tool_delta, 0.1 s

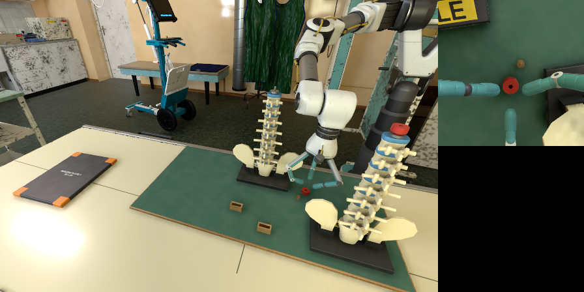R 287 491 537, -6 100 2, -53 -5 85, 33, tips 0 -23 167, 20 11 167, -20 11 168. Base. Camera 1253, 0 52 86, 100 1 0

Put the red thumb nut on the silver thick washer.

R500500527500500500499t500501499i500500500m500500500 B500500500
